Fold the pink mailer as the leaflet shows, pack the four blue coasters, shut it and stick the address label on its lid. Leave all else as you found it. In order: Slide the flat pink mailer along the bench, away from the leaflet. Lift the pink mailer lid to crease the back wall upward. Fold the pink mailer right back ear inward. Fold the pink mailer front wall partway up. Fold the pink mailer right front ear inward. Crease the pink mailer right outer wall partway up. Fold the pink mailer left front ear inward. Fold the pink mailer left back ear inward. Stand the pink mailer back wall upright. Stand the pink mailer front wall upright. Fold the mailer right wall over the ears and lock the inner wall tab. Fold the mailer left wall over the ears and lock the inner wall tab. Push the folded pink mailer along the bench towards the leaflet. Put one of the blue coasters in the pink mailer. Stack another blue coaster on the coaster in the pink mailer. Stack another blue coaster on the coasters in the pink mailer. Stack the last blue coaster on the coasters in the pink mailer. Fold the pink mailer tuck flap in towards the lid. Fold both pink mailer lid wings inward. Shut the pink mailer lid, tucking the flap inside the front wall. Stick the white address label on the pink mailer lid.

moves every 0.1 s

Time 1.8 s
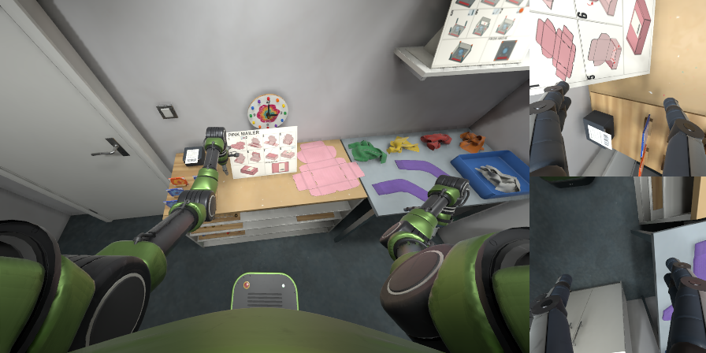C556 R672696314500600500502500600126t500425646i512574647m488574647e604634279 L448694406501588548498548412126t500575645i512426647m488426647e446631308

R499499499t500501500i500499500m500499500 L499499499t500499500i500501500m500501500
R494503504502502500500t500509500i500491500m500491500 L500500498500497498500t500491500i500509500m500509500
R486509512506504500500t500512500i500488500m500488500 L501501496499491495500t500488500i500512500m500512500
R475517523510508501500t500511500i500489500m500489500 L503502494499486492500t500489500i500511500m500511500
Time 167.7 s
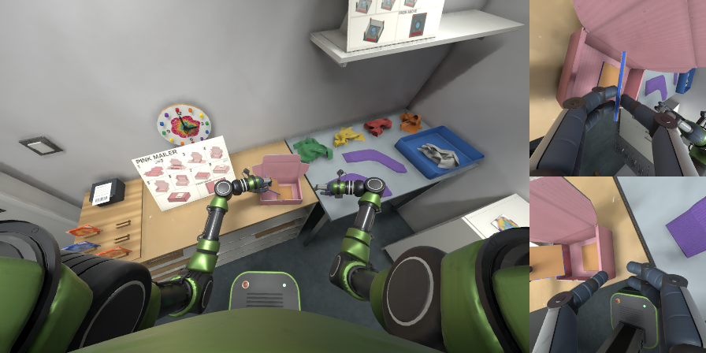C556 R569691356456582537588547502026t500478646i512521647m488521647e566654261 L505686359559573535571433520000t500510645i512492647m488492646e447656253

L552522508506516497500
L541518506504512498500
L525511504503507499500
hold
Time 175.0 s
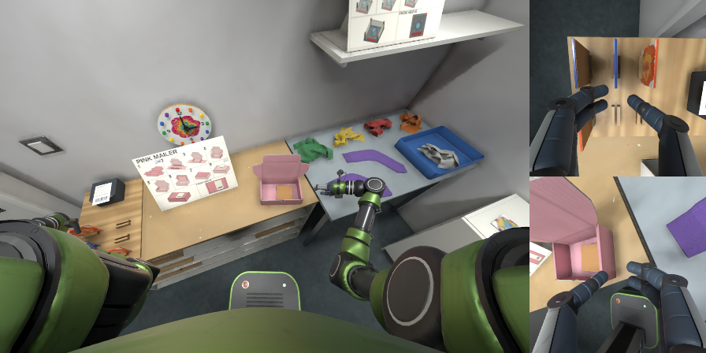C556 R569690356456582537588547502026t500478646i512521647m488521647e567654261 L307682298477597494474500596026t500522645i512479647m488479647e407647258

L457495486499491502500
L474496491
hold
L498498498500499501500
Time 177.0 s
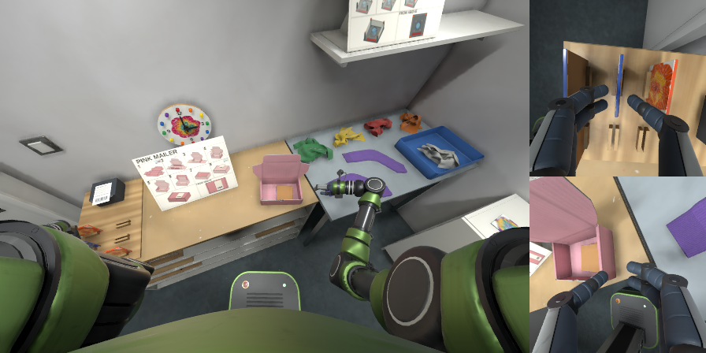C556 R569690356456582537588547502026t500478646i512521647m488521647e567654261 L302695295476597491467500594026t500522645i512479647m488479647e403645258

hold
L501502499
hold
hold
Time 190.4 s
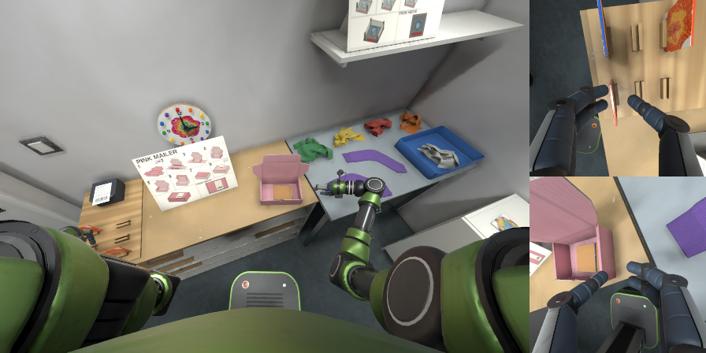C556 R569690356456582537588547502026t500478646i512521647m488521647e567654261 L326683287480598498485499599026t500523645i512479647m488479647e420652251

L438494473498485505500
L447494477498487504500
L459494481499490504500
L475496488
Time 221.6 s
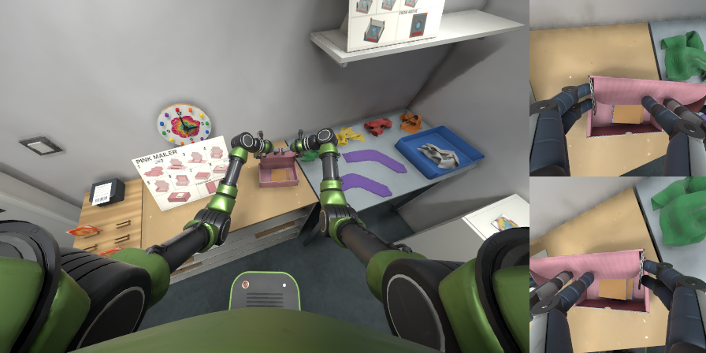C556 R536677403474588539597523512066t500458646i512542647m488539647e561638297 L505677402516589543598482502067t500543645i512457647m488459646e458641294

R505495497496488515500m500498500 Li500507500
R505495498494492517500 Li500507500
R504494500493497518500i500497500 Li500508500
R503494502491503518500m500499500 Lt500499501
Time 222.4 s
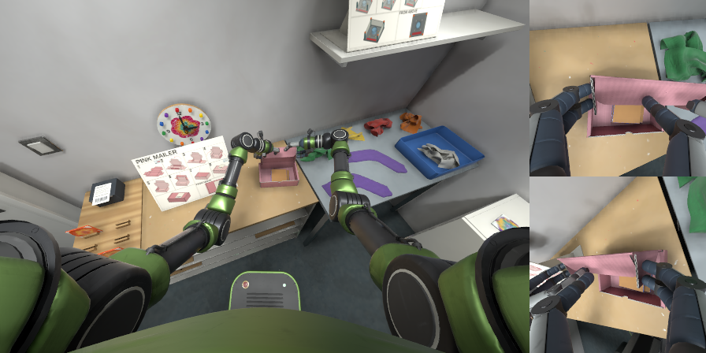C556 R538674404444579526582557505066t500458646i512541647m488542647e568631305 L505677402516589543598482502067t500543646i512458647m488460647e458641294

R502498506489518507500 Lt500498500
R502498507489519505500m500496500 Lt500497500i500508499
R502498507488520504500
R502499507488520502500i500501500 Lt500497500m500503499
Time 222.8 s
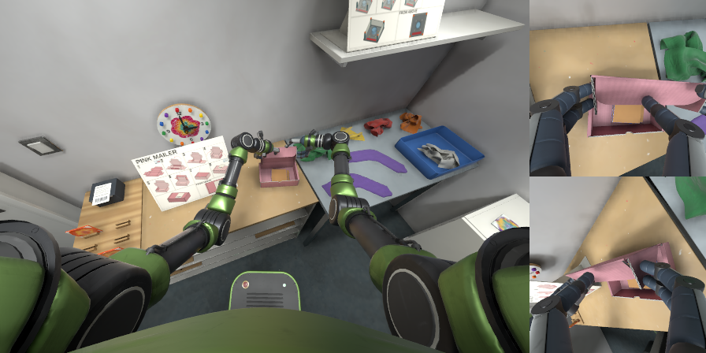C556 R539674407444578528576561481066t500458646i512539647m488543646e567633303 L505677402516589543598482502066t500543646i512459647m488460647e458641294

R502499507488520501500i500502500m500495500
R502500506489519500500m500494500 Lt500497500m500502499
R501500506489517498500m500493500
R500500505490513495500
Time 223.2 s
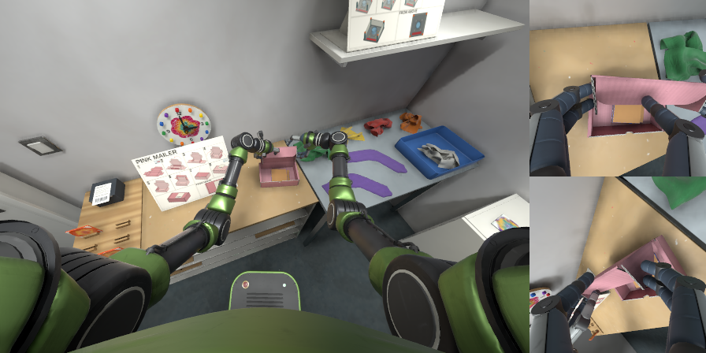C556 R540675409450582528569557457067t500458646i512540647m488543646e566636300 L505677402516589543598481502066t500542646i512459647m488460647e458641294

R498501504491507491500m500492500 Lt500497500m500501500
R495503502492501486500
R493503501492496483500m500492500
R492503500492493481500
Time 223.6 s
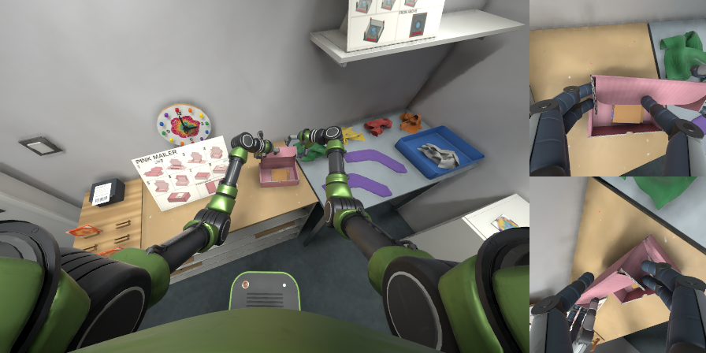C556 R540676410462590521574543449066t500458646i512540647m488542647e563634303 L505677402516589543598482502065t500542646i512459647m488460647e458641294

R492504499492492482500m500492500 Lm500501500
R492503499493492483500
R493502499495494487500 Lm500501500
R495501499 Lm500500499
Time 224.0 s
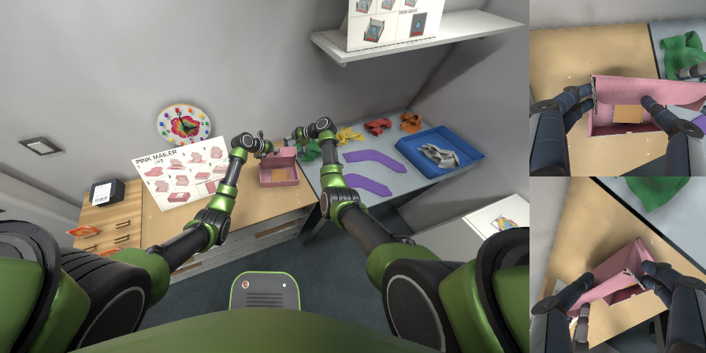C556 R538677410477597511584525452066t500458646i512540647m488541647e560629309 L505677402516589543598482502065t500542646i512459647m488460647e458641294

Lm500500499
Lm500499500
Rm500492499
hold
R498499498501500500500 L500501498t500499499
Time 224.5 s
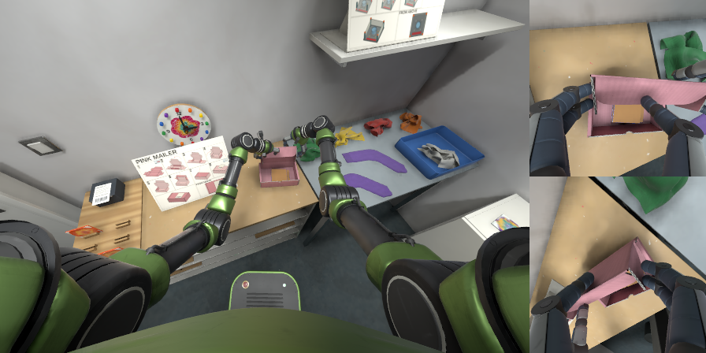C556 R538678410481598509586521454066t500458646i512540647m488541647e559628310 L505677402516589543598482502065t500541646i512459647m488459646e458641294

R499500494504498500500 L501502494501499500500i500508499
R500502487509495501500m500491500 L503504488502499499500
R502505479513493503500 L503508480503500499500t500499500
R503508473516491506500 L503512474504503498500
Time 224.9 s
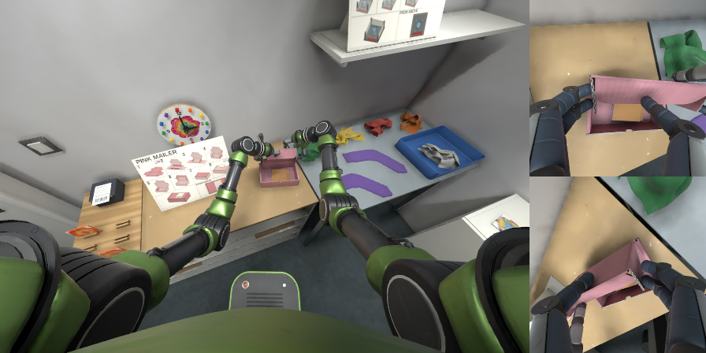C557 R538679406479596517588526461065t500457646i512540647m488540647e560633304 L505679398516588545598481502065t500541645i512459646m488459646e458643290

R503513469517490508500t500501500 L503517471505506498500
R502516468517490509500m500493499 L502521471505508499500t500500501
R501517470515490508500m500494499 L502522473506509500500i500508500
R501516475513491507500 L501520478506508500500
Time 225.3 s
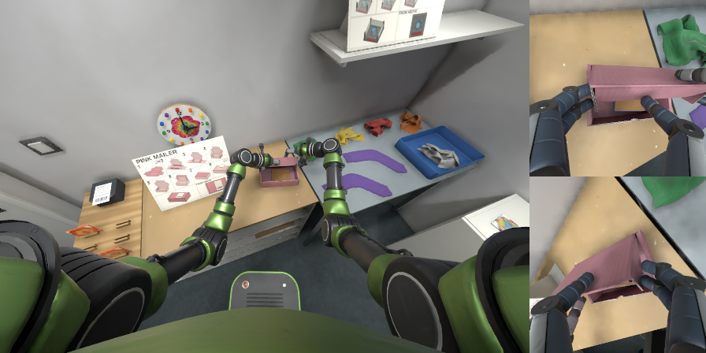C556 R539683397467589532589541477065t500457646i512540647m488539647e562643290 L506685390521585549598480493066t500541646i512459646m488459646e455648281

R500511483508493504500m500495499 L501515485504506500500
hold
hold
Li500509501
Rt500501499m500495499
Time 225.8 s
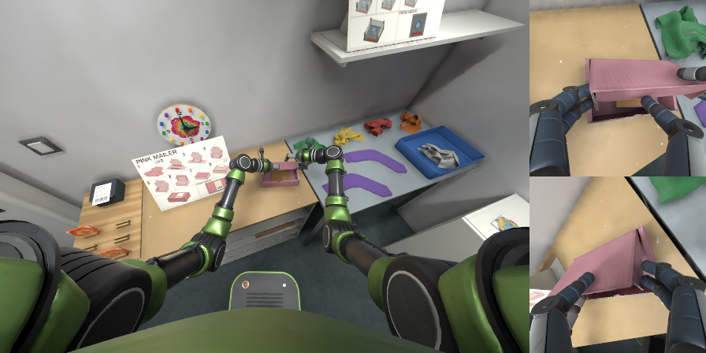C556 R539685394464586535588544483065t500458646i512540647m488540646e562645286 L506687387522584550598480490066t500542646i512459646m488459646e454650277

Rm500495500
R499503495502498500500 L501504497501502501500i500509500
R499509490505494500500t500501500m500495500 L501510493503505502500
R500515486507490499500m500495500 L500517489506508504500
R501517484508487497500 L498520488508509506500
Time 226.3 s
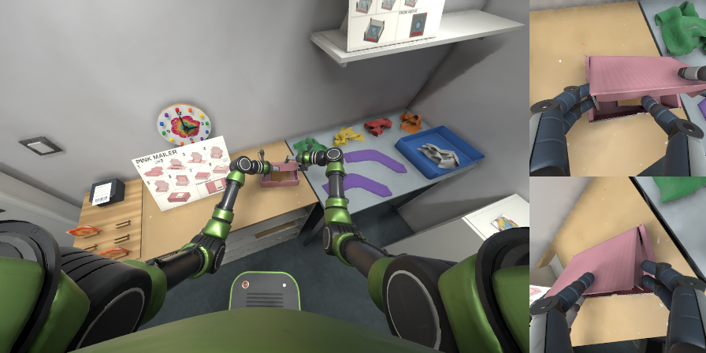C556 R539688392462585537589545489065t500458645i512540647m488541647e563646284 L506690385522583552597483486066t500542646i512459647m488459646e454651275

R501516486508486493500 L496520489510510508500t500500499
R502513490507485489500 L494516492511509510500i500508499
R503511492506486486500m500496500 L492513493512509511500
R504509494505487485500t500501501 L492510495513509512500t500498500i500506499
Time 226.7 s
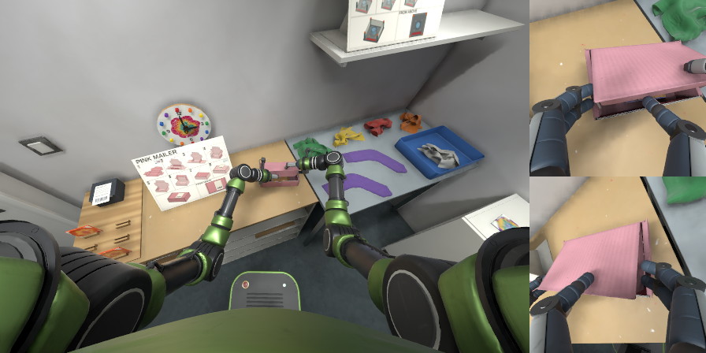C556 R540692389464585538593536507065t500457645i512540647m488539647e563647283 L504696382520579559597495475066t500544645i512462647m488459646e453652270

R504508494504489486500m500497500 L492509496513508512500i500505499
R505507495503491487500m500500499 L492508496512507511500t500497500i500502499
R504506496502493490500m500503500 L494506497509505508500i500498500
Rt500504500m500504500 L496504498t500496500i500494500
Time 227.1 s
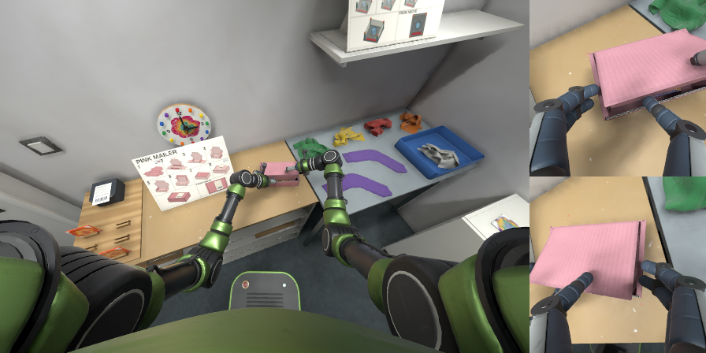C556 R541694388471588538596524517065t500456646i512540647m488537646e562647284 L502699381516573567594510467064t500544645i512466646m488459646e452653267

R501502498501498496500
Li500495500
Rt500504499 Lt500496500
Rt500504499 Lt500496501
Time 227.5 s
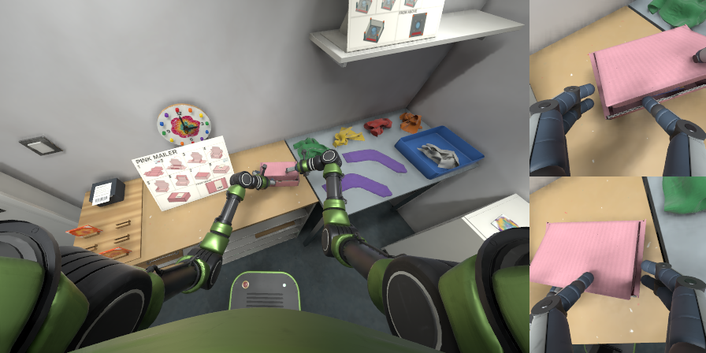C556 R542695388474588539596520520066t500457646i512540647m488540647e562647284 L501700381515571568593513466066t500543645i512460646m488459646e452654266

L499499499
R499502498499498495500t500503500 L499498497500501500500
R497504497498496491500 L499496493500503500500
R494505495500495486500 L497492490t500497500
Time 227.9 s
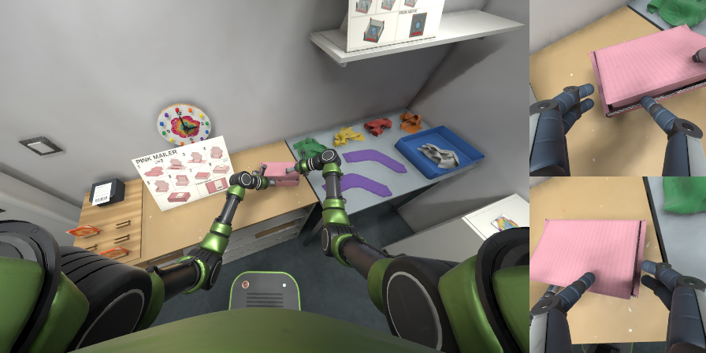C556 R541695387476590538596516521063t500460645i512540647m488540647e561646284 L501699380516571568593513464065t500541646i512459646m488459646e451654266

R493507495503495483500 L494488488
R492508494506495481500 L489483488t500500499
R492509494507496481500t500499500 L485480489t500502499
R493509495507498483500t500497500 L483478491
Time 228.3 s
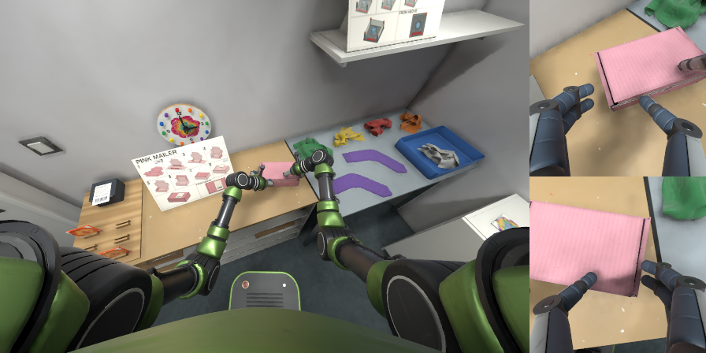C556 R540698386492591541596496527061t500462645i512540647m488540647e557648281 L498694377517571568592513463063t500540645i512459646m488459646e450654262

R494509496506499486500 L484480493t500502500
R496507497504500491500t500496501 L488485496
R498504499502500495500t500495501
L498497499
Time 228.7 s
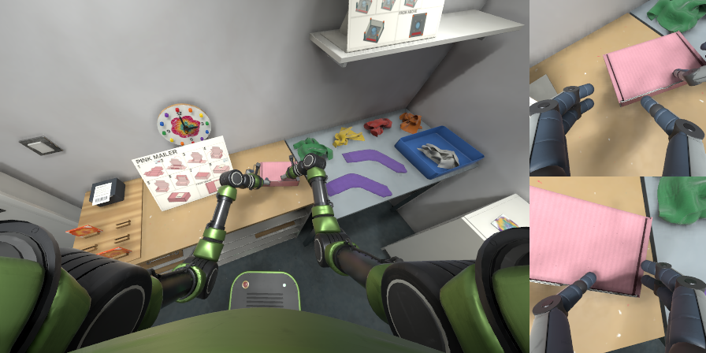C556 R539700385503589546595483527062t500461645i512540647m488540647e555649278 L494689376517571568592513463065t500541645i512459646m488459646e449655260

Rt500495500
Rt500495500
Rt500494500
R499501499
R499499499t500502500i500496500m500496500 L498500499501501500500t500496500i500504500m500504500
R501489499t500511500i500488500m500488500 L487499496501501502500t500488500i500512500m500512500
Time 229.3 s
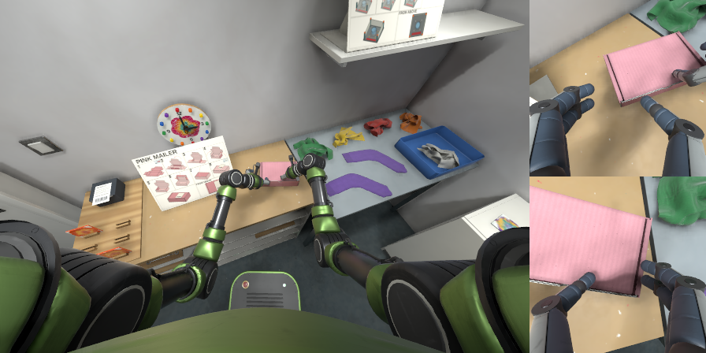C556 R538700385504589546595482527061t500460645i512539647m488539647e555649278 L494689376517571568592513463062t500540645i512461646m488461646e449655260

R504479499500501502500t500512500i500488500m500488500 L473499491502502505500t500488500m500512500
R515477499498503509500t500512500i500488500m500488500 L456499486502503507500t500488500i500512500m500512500
R526483499497506516500t500512500i500488500m500488500 L444498483503504509500t500488500i500511500m500512500
R535490499495508521500t500512500i500488500m500488500 L437499481503504510500t500498500i500501500m500502500
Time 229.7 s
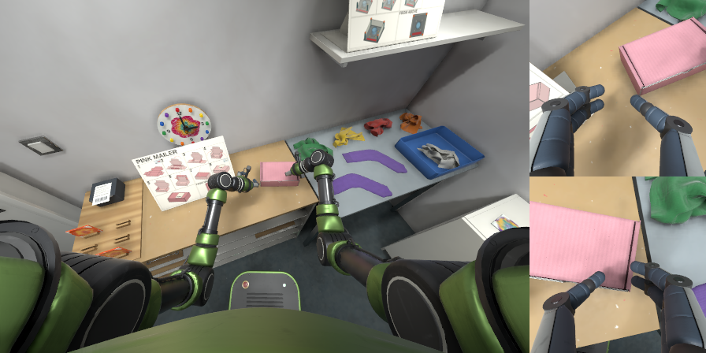C556 R544694385496590544597493524031t500476645i512524647m488524647e557649278 L479689371514571569589521460032t500525646i512475646m488475647e447656255

R539493500495509522500t500506500i500495500m500495500 L435498480503504511500t500493498i500505499m500506499
R539494500494509523500t500506498i500495498m500495498 L434499480503504512500t500497500i500504500m500504500
R539494499495509523500t500503500i500497500m500497500 L434498480503503512500i500504500
R538494498495509523500t500505498i500496499m500496499 L434498480503503512500i500503501
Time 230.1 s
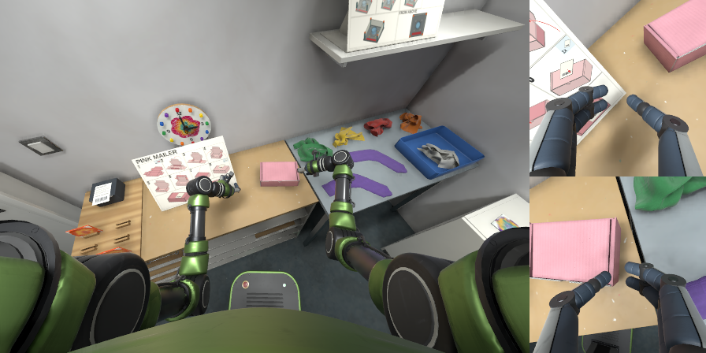C556 R556692385476589539597520513018t500483645i512518646m488518646e565648281 L457688365509569572584534457026t500521645i512478646m488479646e445656248

R538494499495509522500t500512495i500490497m500490497 L434499479502503512500t500495499i500503500m500504499
R537494499495508521500t500501501i500498501m500498501 L433499480502504512500t500499500i500502500m500501500
R533495499495507519500t500502500i500498500m500498500 L433498480502504512500t500501500i500501500
R523496499497505514500t500507498i500493498m500493498 L433498480502503512500
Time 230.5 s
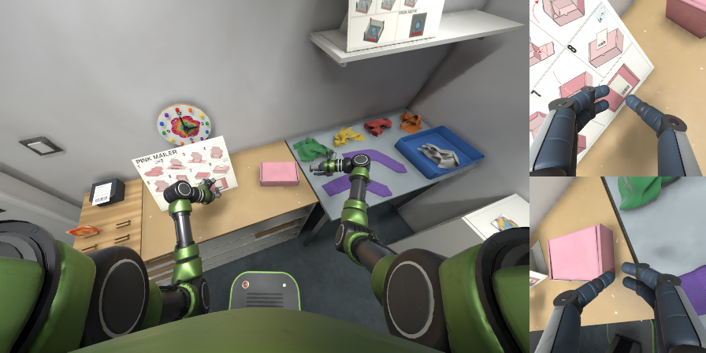C556 R567691385459583537590544503009t500487644i512513646m488513646e572645284 L435688359503568573576546454023t500520645i512480646m488480646e445656245

Rt500497502i500501501m500501501 L433498479501503512500
L433498479501503512500
Ri500505502m500505502 L432498479501503512500
L433498480501503512500
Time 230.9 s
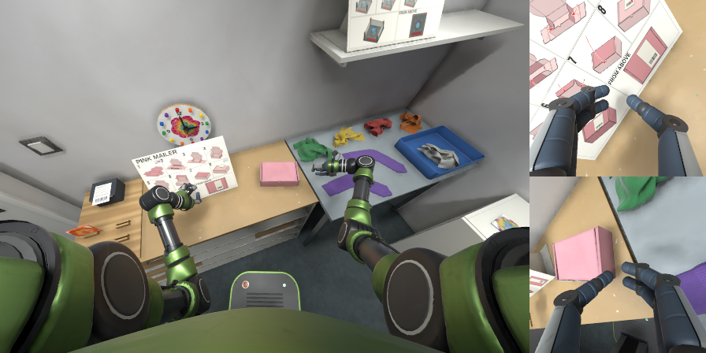C556 R569690385456581537588547501012t500485646i512514646m488514646e575644285 L413687352497567574568556452024t500521645i512480646m488480646e445656245

L433499480501503512500
L433498480500503511500
L433498479500503511500
L433498479500503511500
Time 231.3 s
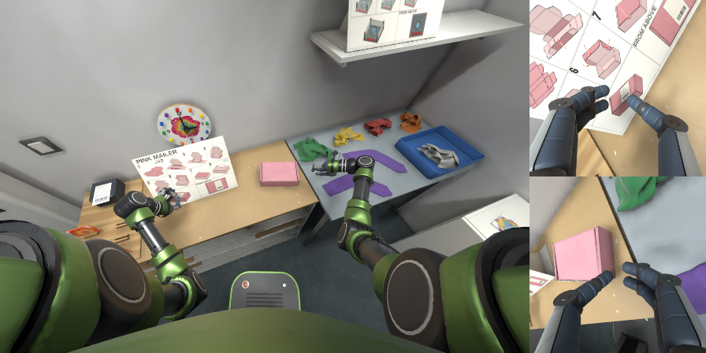C556 R569690385456582537588547501013t500484646i512515647m488515647e575644285 L390687346492565575558564450024t500521645i512480646m488480646e442656249

L434498479500503511500
L434498479500503511500
L434497479500503511500
L434497479500503511500
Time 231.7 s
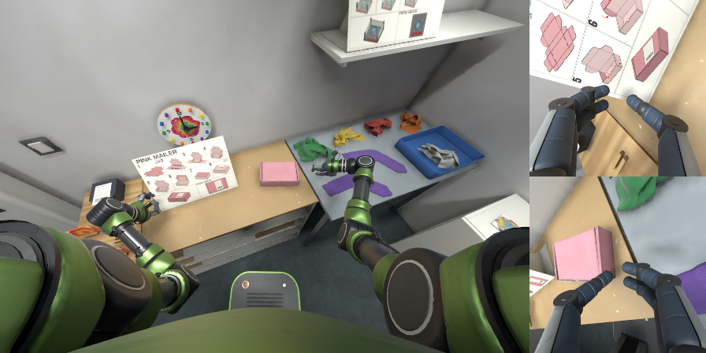C556 R569690385456582537588547501013t500484646i512515647m488515647e575644285 L368686339488564576548571448024t500521645i512480646m488480646e435655253

L434498479499504511500
L434498479499504510500
L434497479499504510500
L434497478499503510500
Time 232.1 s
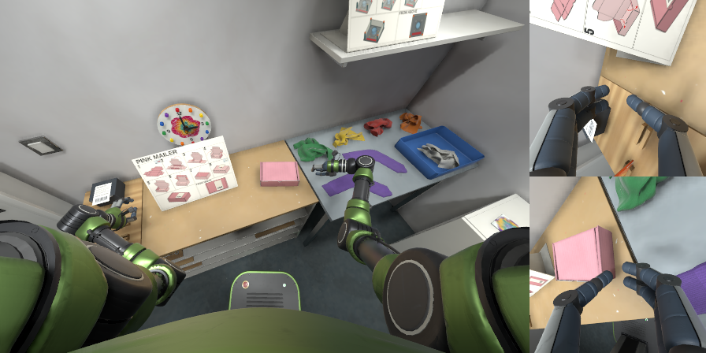C556 R569690385456582537588547501013t500484646i512515647m488515647e575644285 L346686333484562576537576446024t500521645i512480646m488480646e424653257

L435497478499503510500
L435497478498504510500
L435497478498504509500
L435496478498504509500
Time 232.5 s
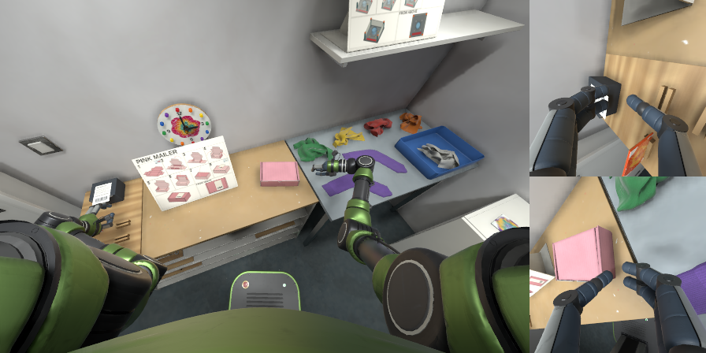C556 R569690385456582537588547501013t500484646i512515647m488515647e575644285 L324685326481562576526578443024t500521645i512480646m488480646e411648260

L437496479498504508500
L446497482498503507500
L458497486498503506500
L475498491
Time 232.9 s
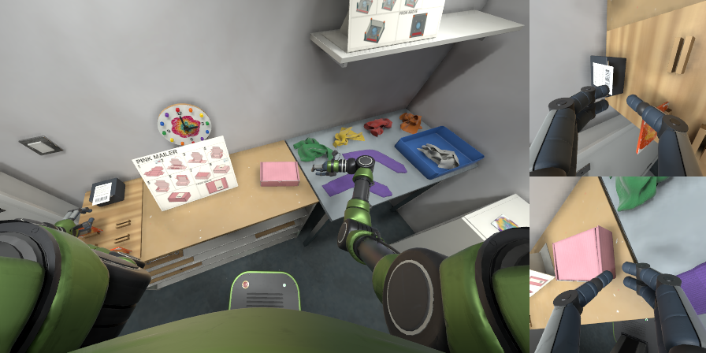C556 R569690385456582537588547501013t500484646i512515647m488515647e575644285 L307684321480562576517579441024t500521645i512480646m488480646e398641261

hold
hold
hold
hold
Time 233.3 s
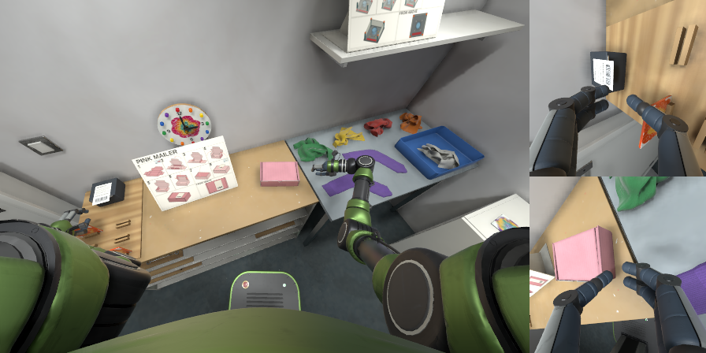C556 R569690385456582537588547501013t500484646i512515647m488515647e575644285 L305684320480562576516579440024t500521645i512480646m488480646e395640261

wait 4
L502498499
hold
hold
hold
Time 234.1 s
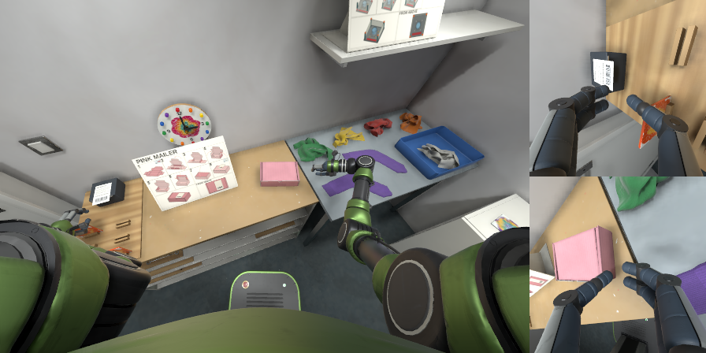C556 R569690385456582537588547501013t500484646i512515647m488515647e575644285 L305684320479562576516579440024t500521645i512480646m488480646e395640261

L499505508502499501500
L496512518503498501500
L494519529505497501500
L493523535505496502500
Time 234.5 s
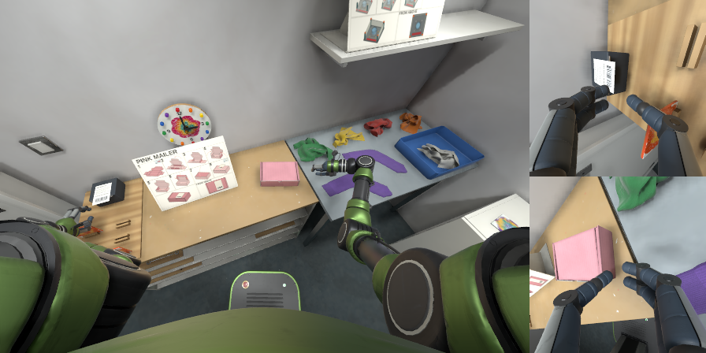C556 R569690385456582537588547501013t500484646i512515647m488515647e575644285 L304688325478560577517580443024t500521645i512480646m488480646e394639263

L492525537506496502500
L493524537506496502500
L493519532
L494512528503498501500
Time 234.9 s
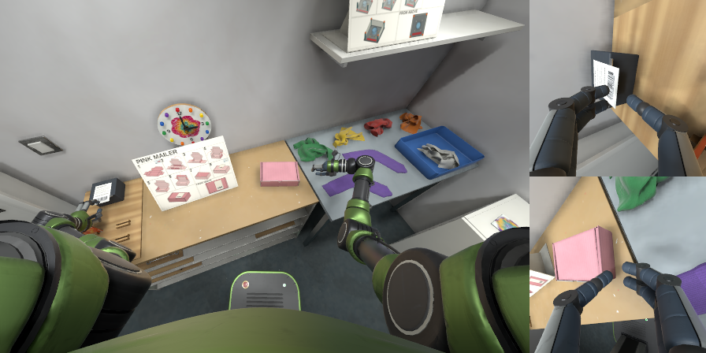C556 R569690385456582537588547501013t500484646i512515647m488515647e575644285 L301695336474555580517584448024t500521645i512480646m488480646e391634268

L493506524
L494503521
L496501514
hold
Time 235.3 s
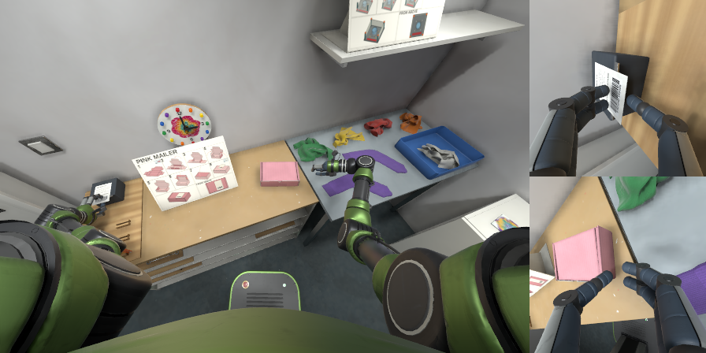C556 R569690385456582537588547501013t500484646i512515647m488515647e575644285 L298698345473553580518585450024t500521645i512480646m488480646e385628273

hold
hold
hold
hold
Lt500496500i500504500m500504500
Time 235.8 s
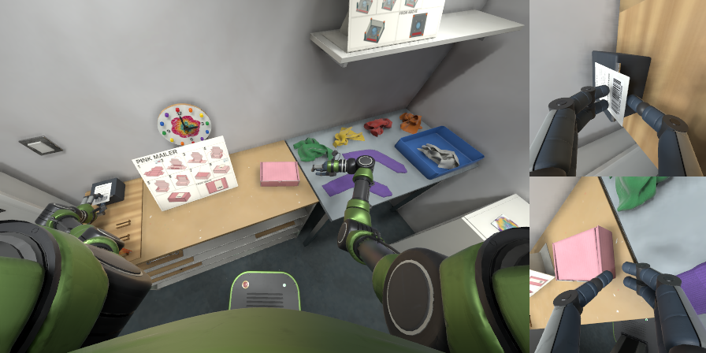C556 R569690385456582537588547501013t500484646i512515647m488515647e575644285 L298698346473553580518585450024t500521645i512480646m488480646e385628274

Lm500505500
Lt500496500i500505500
Lt500496500i500505500m500505500
Lt500496500i500505500m500505500
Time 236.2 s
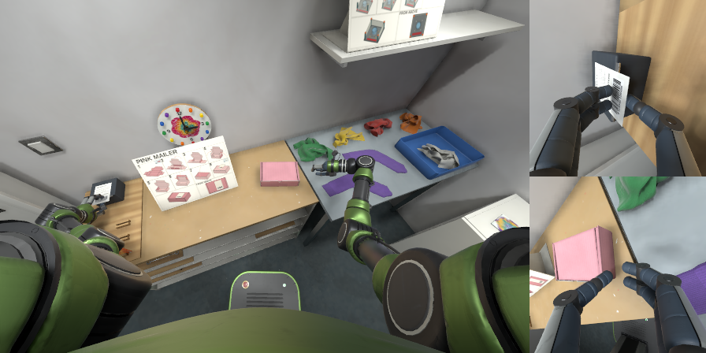C556 R569690385456582537588547501013t500484646i512515647m488515647e575644285 L298698345473553580518585450013t500516645i512486646m488486647e385628274

Lt500496500i500505500m500505500
Lt500496500i500505500m500505500
Lt500496500i500505500m500505500
Lt500496500i500505500m500505500
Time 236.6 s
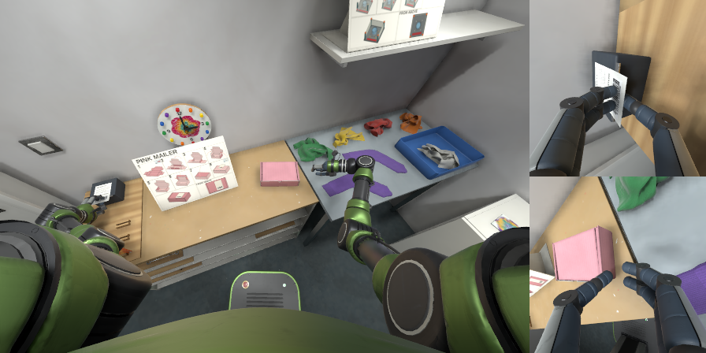C556 R569690385456582537588547501013t500484646i512515647m488515647e575644285 L298698345473553580518585450004t500512645i512491647m488491647e385628274

Lt500495500i500505500m500505500
Lt500499500i500502500m500501500
Lt500496498i500503498m500503498
Lt500493496i500506497m500506497
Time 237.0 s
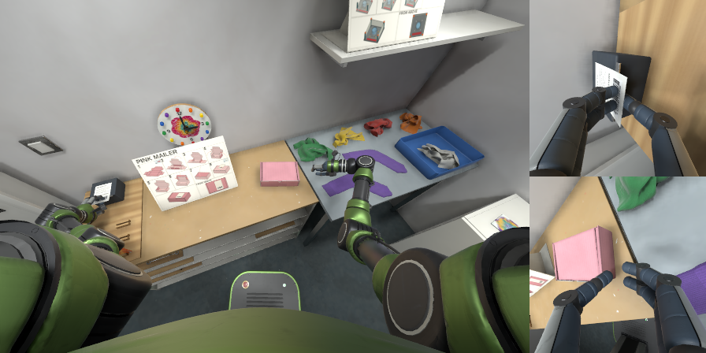C556 R569690385456582537588547501013t500484646i512515647m488515647e575644285 L298698346472553580518585450000t500510645i512493647m488493647e385628274

Lt500490495i500508496m500508496
hold
Lm500509496
hold
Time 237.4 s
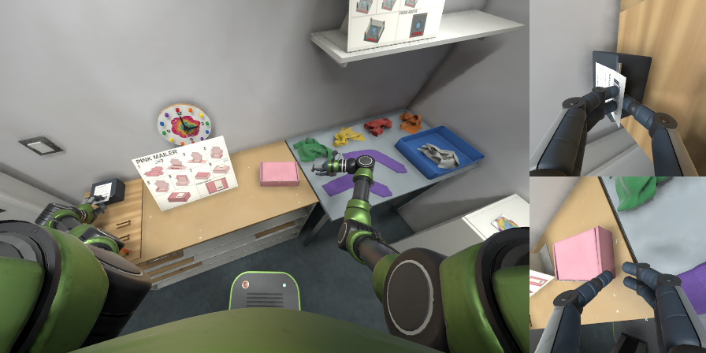C556 R569690385456582537588547501013t500484646i512515647m488515647e575644285 L298698346472553580517585450000t500509644i512493646m488493646e385628274

hold
Li500508497
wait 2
L501488498501500501500
L502476496503500501500
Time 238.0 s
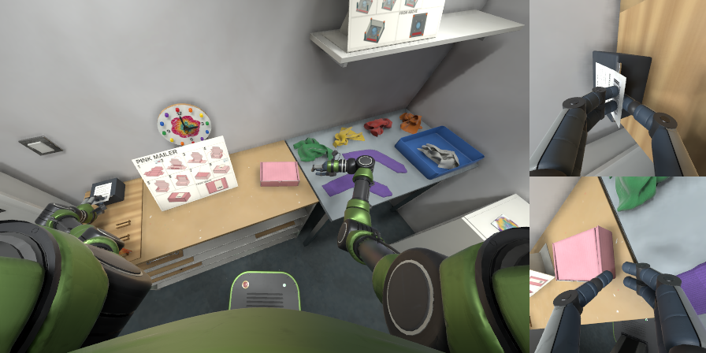C556 R569690385456582537588547501013t500484646i512515647m488515647e575644285 L298698346472553580517585450000t500509644i512493646m488493646e385628273

L503462492507500503500
L506453487512500504500
L517450484513501506500
L530452484510501506500
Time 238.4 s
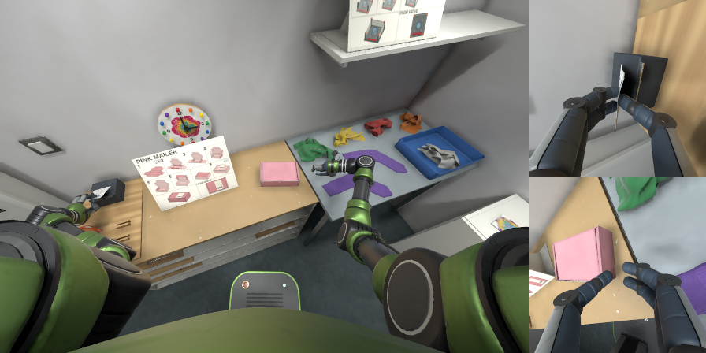C556 R569690385456582537588547501013t500484646i512515647m488515647e575644285 L300684343470544585514590459000t500507644i512494646m488495646e393636268

R501500499 L546461486503502505500
L558470488497503504500
L566477490493503502500
L570480492491503502500
